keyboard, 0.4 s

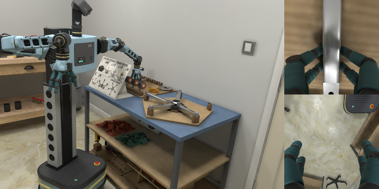R -354 353 1122, 0 100 0, 46 0 89, 112, tips 19 -66 131, 19 66 131, -19 66 131, -19 -66 131. L -15 610 2266, 0 100 0, 67 0 -75, 24, tips 19 20 130, 19 -20 130, -19 -21 131, -19 21 131. Base. Camera 1398, 2 31 95, 100 -7 0

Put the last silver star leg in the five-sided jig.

L> r21 x15 thumb 0 1 1
